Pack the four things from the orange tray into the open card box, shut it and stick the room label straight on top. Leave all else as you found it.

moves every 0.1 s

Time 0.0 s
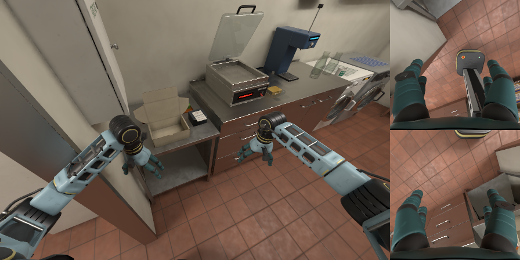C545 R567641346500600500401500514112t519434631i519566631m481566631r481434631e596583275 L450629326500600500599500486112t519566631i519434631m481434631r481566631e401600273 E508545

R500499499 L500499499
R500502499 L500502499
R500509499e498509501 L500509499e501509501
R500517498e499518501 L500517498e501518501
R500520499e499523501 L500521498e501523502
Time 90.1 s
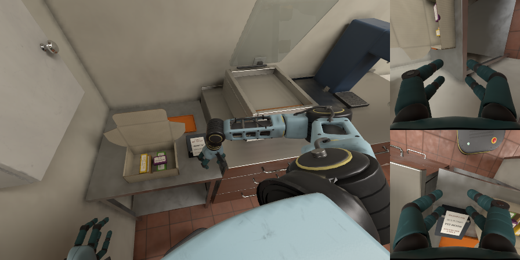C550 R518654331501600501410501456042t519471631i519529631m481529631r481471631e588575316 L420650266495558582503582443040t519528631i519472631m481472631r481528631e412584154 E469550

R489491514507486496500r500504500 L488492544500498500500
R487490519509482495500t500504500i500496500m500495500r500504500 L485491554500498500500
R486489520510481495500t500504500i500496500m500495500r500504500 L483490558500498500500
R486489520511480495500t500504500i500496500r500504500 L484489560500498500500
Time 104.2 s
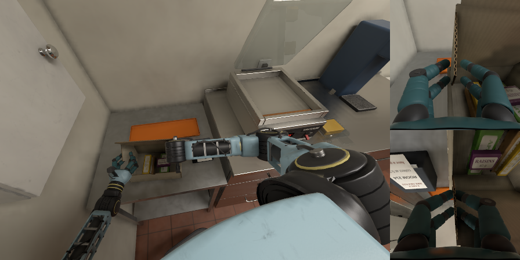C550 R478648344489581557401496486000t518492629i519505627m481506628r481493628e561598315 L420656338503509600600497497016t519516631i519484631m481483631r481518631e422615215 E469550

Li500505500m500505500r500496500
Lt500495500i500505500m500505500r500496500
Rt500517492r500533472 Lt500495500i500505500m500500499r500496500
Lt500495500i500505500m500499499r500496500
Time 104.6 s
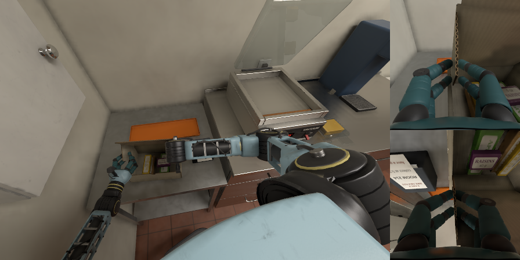C550 R478648344489581557401496486000t518492629i519505627m481506628r481493628e561598315 L420656338503509600600497497005t519510631i519489631m481487631r481514631e422615215 E469550

Lt500495500i500499500m500499500r500496501
Lt500499500i500503499m500502500r500499500
Rt500516492i500473479m500473479r500531475 Lt500493496i500515493m500514495r500488495
Rt500507497i500487492m500486492r500516491 Lt500484490i500530482m500529484r500474484
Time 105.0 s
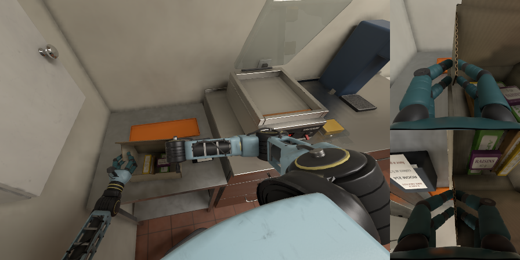C550 R478648344489581557401496486000t518492629i519505627m481506628r481493628e561598315 L420656338503509600600497497000t519506631i519490631m481488631r481509630e422615215 E469550

Rt500499500i500501500m500501500r500499500 Lt500475483i500539470m500538473r500465473
R500500499t500497500i500502500m500502500r500497500 Li500537472m500534476r500470477
R500500499t500496500i500504500m500504500r500496500
Rt500490501i500510502m500510501r500490501 Li500536473m500532477
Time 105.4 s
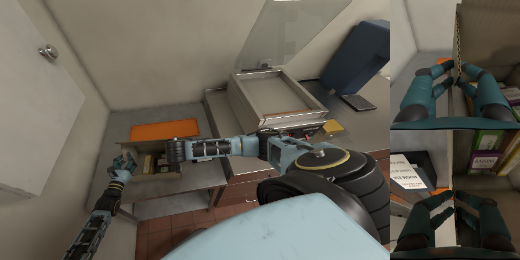C550 R478648344489581557401496486002t518489630i519507627m481509628r481490628e561598315 L420656338503508600600497497000t519505630i519493630m481492629r481505628e422615215 E469550

Rt500489501i500513503m500512502r500487502
Rt500493501i500510503r500491502
Rt500496501i500507502m500506502r500495502
R501493487506501500500t500487500i500516501m500515501r500486501
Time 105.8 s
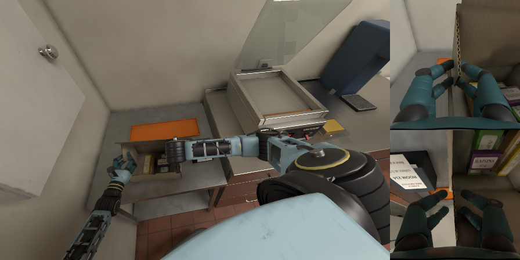C550 R478648344488581557401496486024t518479631i519519630m481519630r481480630e561598315 L420656338503509600600497497000t519505630i519493630m481492629r481505628e422615215 E469550

R502484471513503500500t500475500i500527501m500526501r500475501 L501499500
R502476457520505500500m500524500 L500499500
R501473453522505500500r500484500
R499472459519502498500 L500500501
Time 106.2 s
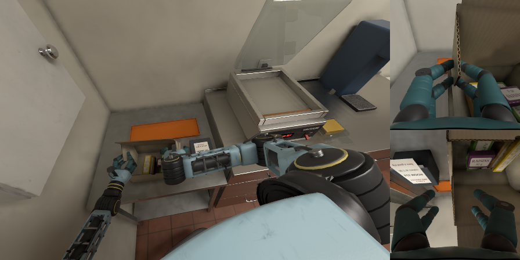C550 R479641333491569572401499489071t518456631i519543631m481543631r481457631e558602312 L420656338503509600600497497000t519505630i519493630m481492629r481505628e422615216 E469550

R497472469512496495500
R495472480505491492500
R493473489500486489500i500501500
R491474494496483487500
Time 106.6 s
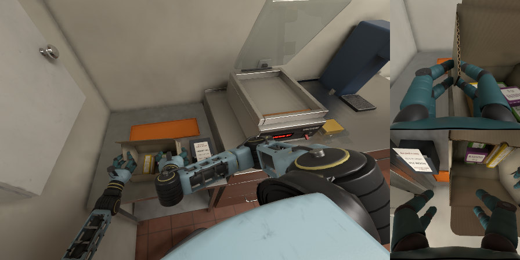C550 R477631325490563577402507481075t518454631i519545631m481545631r481455631e553603312 L420656339503509600600497497000t519505630i519493630m481492629r481505628e422615217 E469550

R490473496495482486500
R490473496494482486500
R490472497495482486500
R489473498494482486500
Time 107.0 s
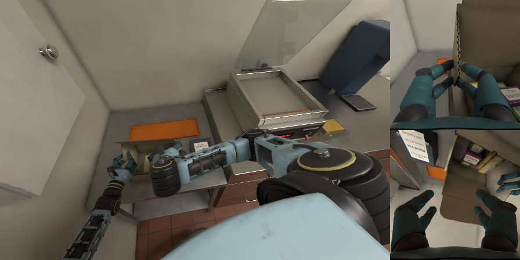C550 R473622323484570570411521459075t518454631i519546631m481546631r481454631e549598317 L420656339503509600600497497000t519505630i519493630m481492629r481505628e421615216 E469550

R489473499494482486500
R489475500494482487500
R489476503494482487500
R488479507495482487500
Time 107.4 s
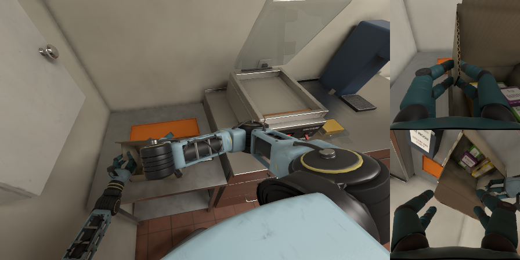C550 R469614323482577561427531439075t518454631i519546631m481546631r481454631e545593321 L420656339503509600600497497000t519505630i519493630m481492629r481505628e422615216 E469550

R487480512495482486500e489476516
R486483518494482486500e491467519
R486484523494482487500e494460521
R486487528494483487500e495462518
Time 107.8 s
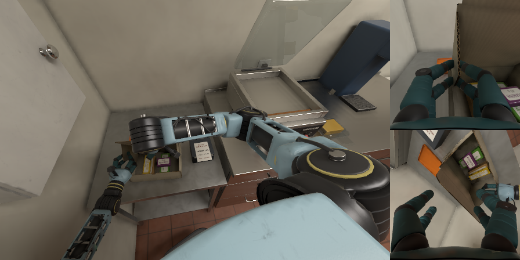C550 R464608329484584552448537423075t518454631i519546631m481546631r481454631e541583327 L420656338503509600600497497000t519505630i519493630m481492629r481505628e422615216 E469550

R486489530494483487500
R485490531494482487500
R485490531494482487500
R484491531494482487500
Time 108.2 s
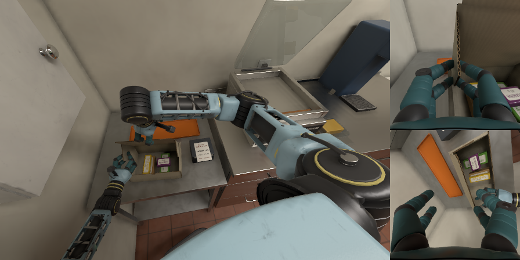C550 R459604339488590542472538412075t518454631i519546631m481546631r481454631e538574330 L420656338503509600600497497000t519505630i519493630m481492629r481505628e422615216 E469550

R484493529494482487500
R481499524495483488500
R479508518495485490500
R477516512495488492500
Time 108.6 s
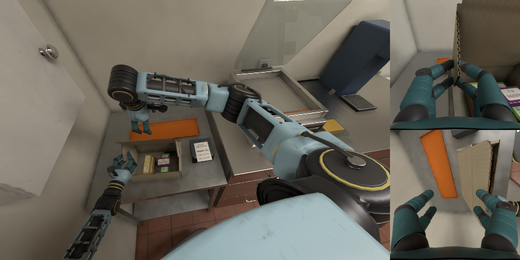C550 R453604348494594533496533406075t518454631i519546631m481546631r481454631e531569330 L420656338503509600600497497000t519505630i519493630m481492629r481505628e422615216 E469550

R476522507495490493500
R481524498494493495500
R489525487493496497500
R497525479491499499500 L500500499501500500500
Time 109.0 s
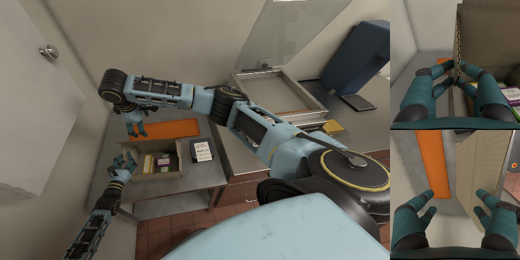C550 R446612348499597525507525403075t518454631i519546631m481546631r481454631e523569327 L420656338503509600600497497000t519506630i519493630m481492629r481505628e422615216 E469550

R502526477490500500500
R503528479488500500500 L501500500
R503531482487500499500 L501499500
R502534486487500499500i500503500m500502500 L501498500501500499500
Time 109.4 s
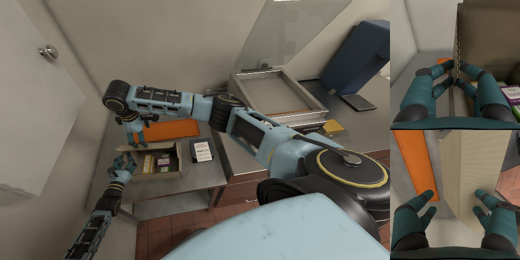C550 R446621341499599512507512401073t518454631i519543631m481544631r481454631e522574325 L420657338503507600600498497000t518505630i519493630m481492629r481505628e422615216 E469550

R502536490488500499500m500503500 L501498500501500499500
R501537495488500499500i500504500
R501538498488500499500i500504500m500503500 L501499499501500500500
R501538504487500499500i500505500
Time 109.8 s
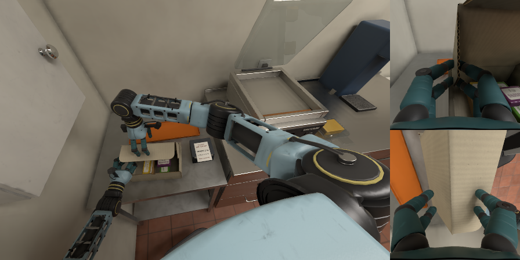C550 R446633339501600496508496400074t518454631i519545631m481546631r481454631e520579322 L420657338503506600600498497000t518506630i519493630m481492629r481505628e422615217 E469550

R501537508487500499500m500501500
R501528508491500500500i500503500
R501516505
Rm500498501
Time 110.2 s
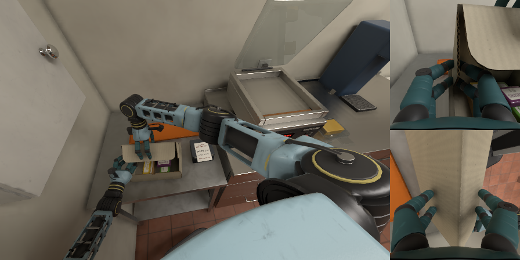C550 R446643341501598482508482402079t518454631i519549631m481548630r481454631e515580319 L420657338503505600600498497000t518506630i519493630m481492629r481505628e423615217 E469550

Ri500498500 L501499499
Rm500497501
Ri500497501m500496501 Lt500478485i500532476m500529480r500474481
Ri500496501 Lt500489495i500516492m500514493r500487493
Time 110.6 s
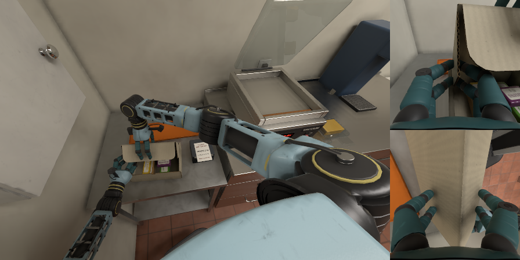C550 R446643341501598483508483402079t518454631i519549631m481548631r481454631e515580319 L420657338503505600600498497000t518506630i519493630m481492629r481505628e423615217 E469550

Rm500495501 Lt500501500i500499500m500499500r500501500
Ri500496501 Lt500503500i500497500m500497500r500503500
Ri500496500 Lt500504500i500496500m500496500r500504500
Ri500496500m500496500 Lt500510500i500491500m500491500r500511501
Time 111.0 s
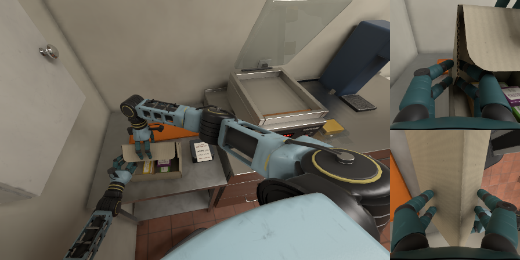C550 R446643341501599483508483402077t518454631i519547631m481547631r481454631e515580319 L420657338503505600600498497003t518509630i519490630m481488630r481507628e422615217 E469550

Lt500510501i500490500m500489501r500510502
Rm500496500 Li500493501m500493501r500509502
Lm500498501
R502501501 Lr500503501
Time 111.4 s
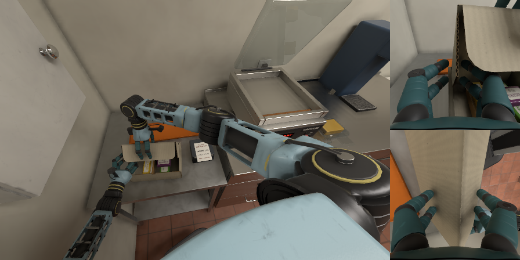C550 R446643341501599483508483402076t518454631i519546631m481546631r481454631e515580319 L420657338503506600600498497021t518518631i519481631m481480631r481517630e422615217 E469550

R502502501500500500500t500501500i500498500m500498500r500501500
Rt500504500i500494500m500494500r500505500 L500499491
R501503500501500500500t500507500i500490500m500490500r500510500 L498499479
R502503499503500500500 L497498461
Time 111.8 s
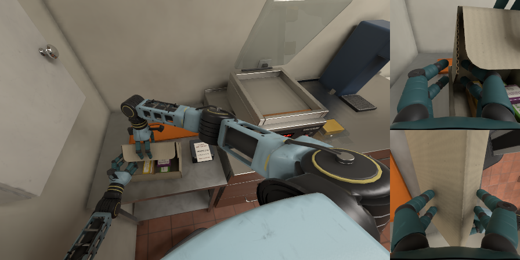C550 R446643341501599483508483402073t518456631i519545631m481545631r481456631e515580319 L420657335503506600600498497021t518518631i519481631m481481631r481518631e422615214 E469550

R502503498504500500500 L495497447501500500500t500503500i500497500m500498500r500503500
R502505495507500500500 L492495442t500515500i500486500m500486500r500515500
R502507493509500500500i500495500m500495500 L488494444
R502511491514501501500 L484492455m500489500r500511500
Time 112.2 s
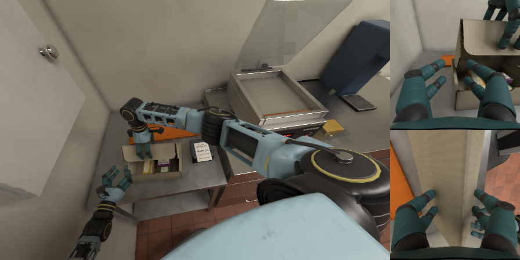C550 R446645341501600490508490401067t518458631i519542631m481541631r481458631e517582320 L417656317503506600600498497041t518529631i519472632m481472631r481528631e419614196 E469550

R503514490518501501500 L480491468
R503516489520500502500 L482492481
R503517489521500502500 L489495491
R503517490521500502500m500496500r500504500 L496497497
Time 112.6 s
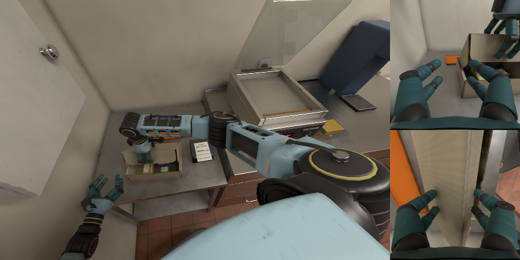C550 R446649338499599513508513401064t518460631i519541631m481540631r481460631e522586320 L411653309503505600600498497050t518533631i519467631m481467631r481533631e414610189 E469550

R503517491522500502500m500496500
R502516492522500502500
R502516492522500502500i500497500e497507494
R502517491516500501500i500498500m500498500r500502500
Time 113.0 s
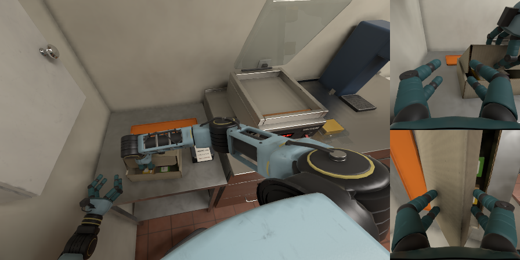C550 R446655335497593537507537408063t518461631i519539631m481539631r481461631e523589319 L410653309503505600600498497050t518533631i519467631m481467631r481533631e414610189 E469550

R502518491508500501500t500499500i500500501m500501500r500499500
R502515490498500500500t500497500i500502500m500502500r500497500
R503508489492500500500i500502500m500502500
R503503489489500499500m500501500r500499500
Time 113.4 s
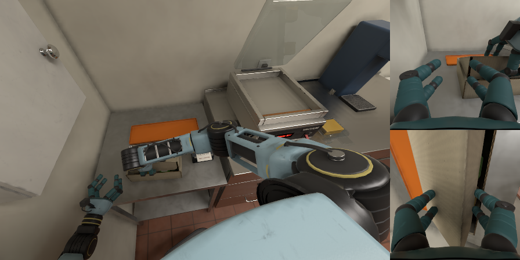C550 R447660332497591541507541409070t518456631i519543631m481543631r481456631e522591317 L410653309503505600600498497050t518533631i519467631m481467631r481533631e414610189 E469550

R502502488488500499500r500502500
R502507486487500499500t500504500i500496500m500496500r500505500
R503513483487500499500t500508500i500491500m500490500r500511500
R503518484488500499500
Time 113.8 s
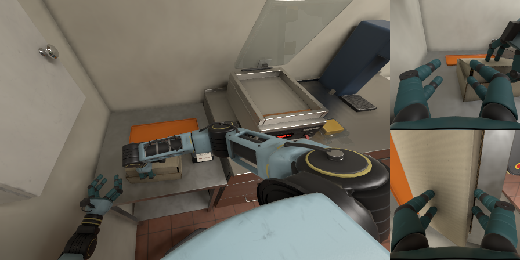C550 R447662327498596528507528404068t518456631i519540631m481540631r481456631e523592316 L410653309503505600600497497050t518533631i519467631m481467631r481533631e414610188 E469550

R503518485489500499500t500508500i500492499m500491499r500511500
R502514491m500496500r500510500
R501508495496500500500i500497500m500498500r500507500
Rt500499500i500503500m500504500r500501500
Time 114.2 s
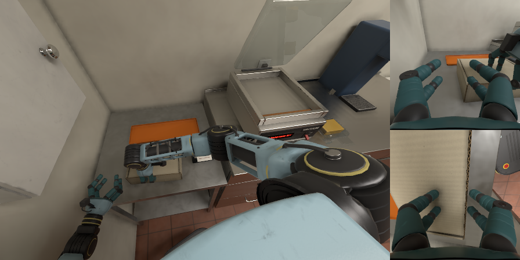C550 R447666324499598518507519402053t518464631i519533630m481532631r481463631e523594315 L410653309503505600600497497050t518533631i519467631m481467631r481533631e414610189 E469550

Rt500494500i500509500m500510500r500494500
Rt500493500i500509500r500493500
Rr500493500
hold
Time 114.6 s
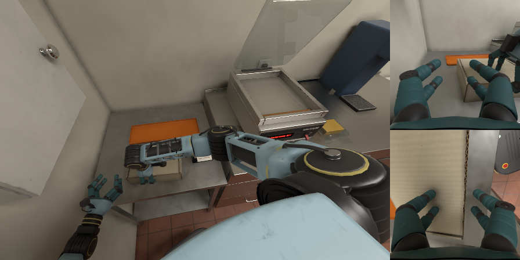C550 R447667323498598518508518402067t518457631i519541631m481541631r481458631e523594315 L410653309503505600600497497050t518533631i519467631m481467631r481533631e414610189 E469550

R501499501t500504500i500496500m500496500r500502500
R502489499t500513500i500487500m500487500r500512500
R504475497
R515466496504500500500t500512500i500488500m500488500r500512500
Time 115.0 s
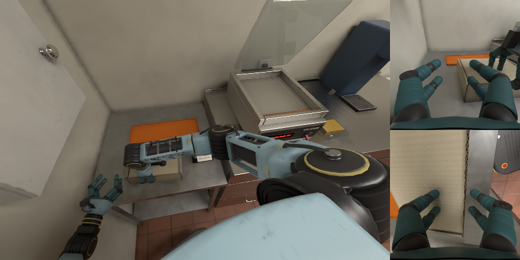C550 R448664323498598518508518402050t518467631i519533631m481533631r481465631e524593315 L410653309503505600600497497050t518533631i519467631m481467631r481533631e414610189 E469550

R530465496510499501500t500512500i500488500m500488500r500512500
R546471497515499502500t500511500i500488500m500488500r500512500
R557477498519498502500t500507500i500495500m500496500r500512500
R563484499520498502500t500504500i500495500m500496500r500505500
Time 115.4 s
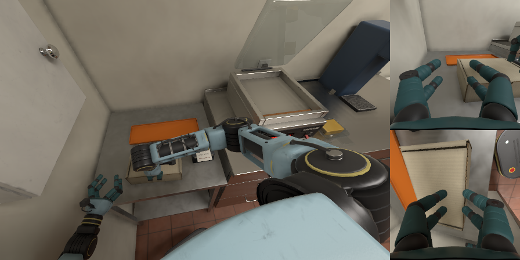C550 R460653322495595532508532406025t518479631i519521631m481521631r481478631e537591321 L410653309503505600600497497050t518533631i519467631m481467631r481533631e414610189 E469550

R565488500521498501500t500503500m500497500r500504500
R565495502521499502500t500508498i500486496m500486496r500512496
R564502504522499502500t500501500i500499500m500498500r500502500
R563511507521499502500t500506498i500490497m500491497r500510497
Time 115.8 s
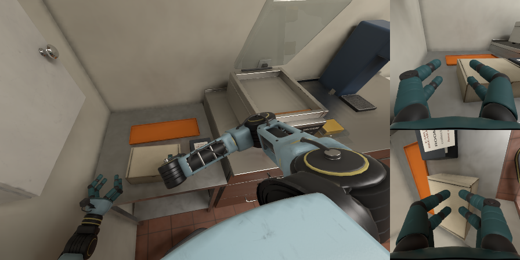C550 R482650323492583554509555417012t518485630i519513629m481513629r481486629e555589323 L410653309503505600600498497050t518533631i519467631m481467631r481533631e413610189 E469550

R562517509521498502500t500497502i500505502m500505502r500496502
R561523511520498502500t500498501e540496491
R559525512520498502500e534497490
R553524511518499501500
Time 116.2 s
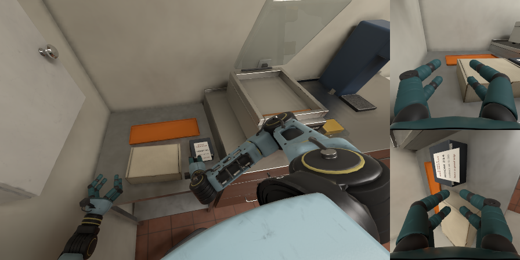C550 R502657327488568573509574433018t518483631i519516631m481517631r481483631e569587321 L410653309503505600600498497050t518533631i519467631m481467631r481533631e413610189 E469550

R545520509516499501500
R530513505511499501500
R516507502
hold
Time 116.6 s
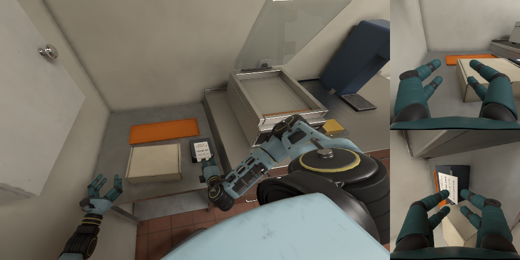C550 R514662330486556582509583445019t518482631i519518631m481518631r481482631e575588318 L410653309503505600600498497050t518533631i519467631m481467631r481533631e413610189 E469550

hold
hold
hold
hold
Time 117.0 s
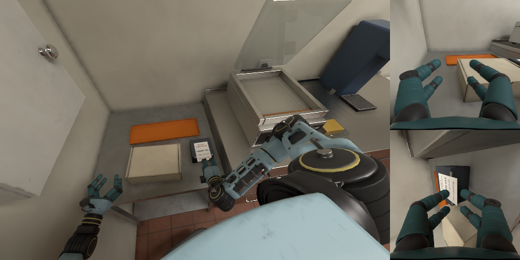C550 R515662330486556582509583445019t518482631i519518631m481518631r481482631e575588318 L410653309503505600600498497050t518533631i519467631m481467631r481533631e413610189 E469550

R497513511506500501500
R494525522511500502500
R493525527510499502500
R495514524
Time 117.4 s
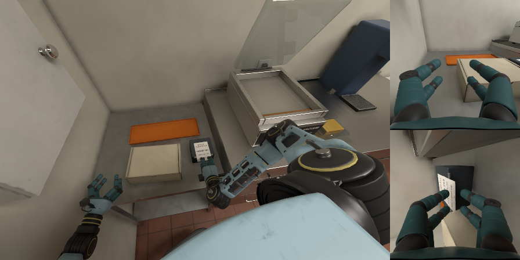C550 R513669337485547587508588454019t518482631i519518631m481518631r481482631e571592317 L410653309503505600600498497050t518533631i519467631m481467631r481533631e413610189 E469550

R498505515
R500501507500500500500
hold
Rt500505500i500495500m500495500r500505500
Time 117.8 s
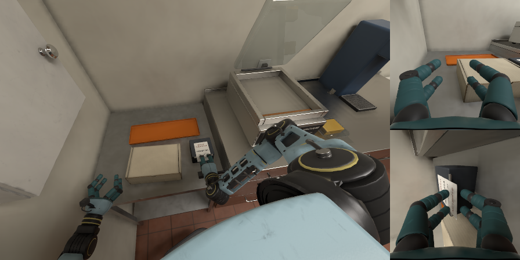C550 R512669340485547587508588454019t518483631i519518631m481518631r481482631e570592317 L410653309503505600600498497050t518533631i519467631m481467631r481533631e413610189 E469550

R500499499
Ri500495500m500495500r500506500
Rt500505500i500495500m500495500r500506500
Rt500505500i500495500m500495500r500506500
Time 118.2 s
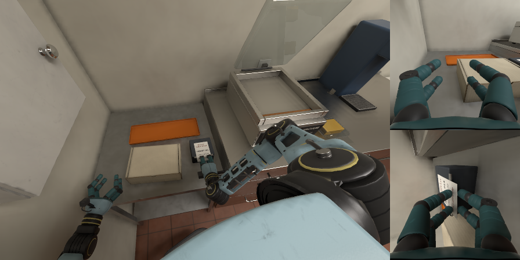C550 R512669340485547587508588454007t518489631i519512631m481512631r481489631e571592317 L410653309503505600600498497050t518533631i519467631m481467631r481533631e413610189 E469550

Rt500505500i500495500m500495500r500506500
Rt500505500i500495500m500495500r500506500
Rt501500500i500495500m500495500r500501500
Rt500503498i500496498m500496498r500505497
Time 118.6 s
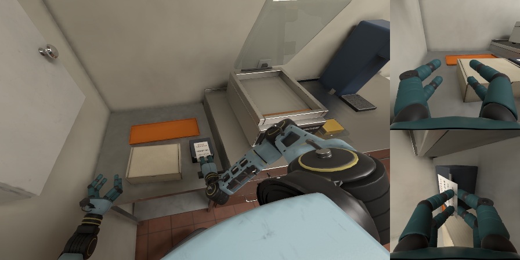C550 R512669340485547587508588454000t519491632i519508632m481508632r481491632e571592317 L410653309503505600600498497050t518533631i519467631m481467631r481533631e413610189 E469550

Rt500507496i500489494m500489494r500513493
Rt500512494i500483490m500484491r500520489
Rt500512494i500483490m500483491r500521489
Ri500484491
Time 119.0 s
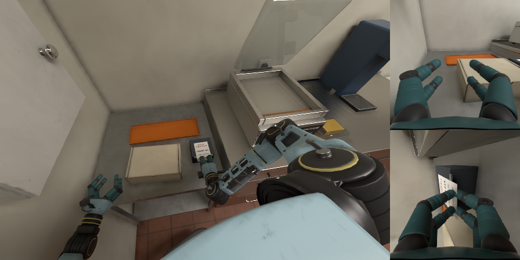C550 R512669340485547587508588454000t518493630i519506630m481506630r481493631e571592317 L410653309503505600600498497050t518533631i519467631m481467631r481533631e413610189 E469550

Rr500519490
hold
hold
R501494497
R501487494
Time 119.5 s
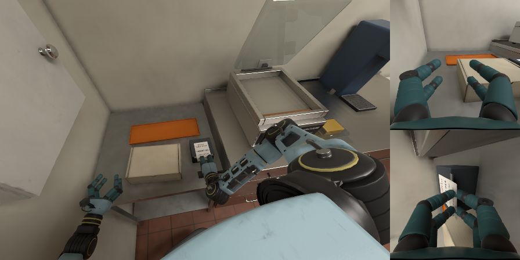C550 R512668340485546587508589454000t518493630i519505630m481506630r481493631e571591317 L410653309503505600600498497050t518533631i519467631m481467631r481533631e413610189 E469550

R502474490500500500500
R502463486501500500500
R501450485503500500500e513482505
R496445486e508483506
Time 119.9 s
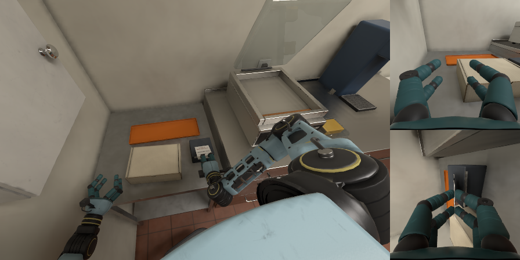C550 R512655336485546588508589455000t518494630i519505630m481505630r481494631e575587318 L410653309503505600600498497050t518533631i519467631m481467631r481533631e413610189 E469550

R479453489503501501500
R460468492503502501500
R444483495502503500500
R436491496
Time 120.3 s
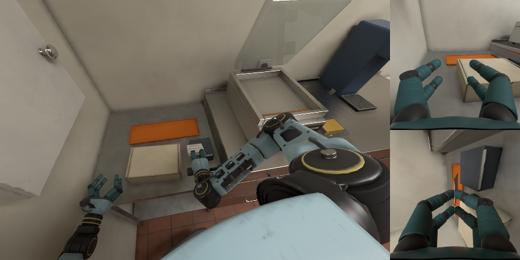C550 R499645334487544589506590457000t518494630i519505630m481505630r481494631e568588320 L410653309503505600600498497050t518533631i519467631m481467631r481533631e413610189 E469550

R434496496501502500500
R435497496500502500500
R435498496500502501500
R435498496500502501500e441510489
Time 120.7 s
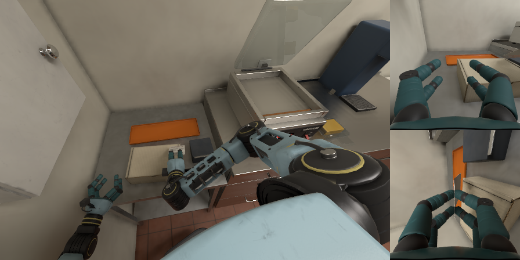C550 R476644333490543590505590457000t518494630i519505630m481505630r481494631e548595319 L410653309503505600600498497050t518533631i519467631m481467631r481533631e414610189 E469550

R435498496e441506486
R436498497500501500500
R443498497499501500500
R453498497i500486493r500519490
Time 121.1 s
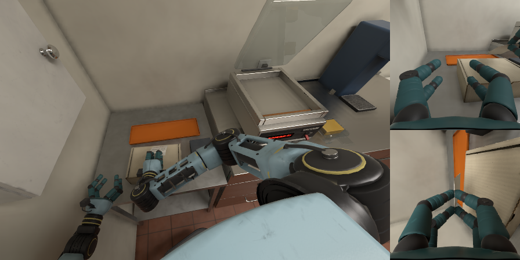C550 R455644333493543590505590457000t518494630i519505630m481505630r481494631e528598313 L410653309503505600600497497050t518533631i519467631m481467631r481533631e414610189 E469550

R471498498499500501500
R487499499
hold
hold
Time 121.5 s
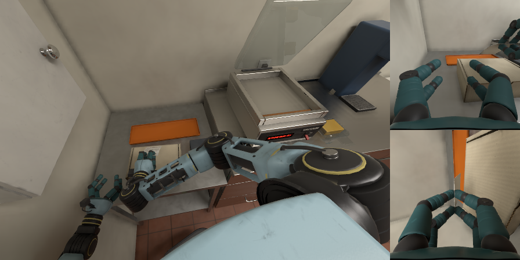C550 R450644332492544589504590456000t518494630i519505630m481505630r481494631e522598310 L410653309503505600600497497050t518533631i519467631m481467631r481533631e414610189 E469550

hold
hold
hold
hold
R502500500
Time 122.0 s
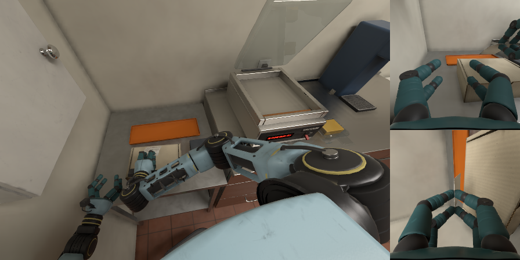C550 R450644332492544589504590456000t518494630i519505630m481505630r481494631e522597311 L410653309503505600600497497050t518533631i519467631m481467631r481533631e414610189 E469550

hold
hold
hold
R501507500
R501516500
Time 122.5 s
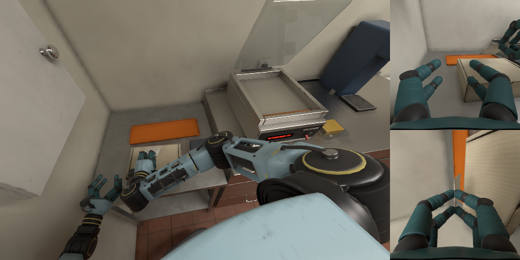C550 R450644332492544589504590456000t518494630i519505630m481505630r481494631e522598310 L410653309503505600600497497050t518533631i519467631m481467631r481533631e414610189 E469550

R501525499
R502530498498500500500
R502528495494500500500
R502525491489500499500
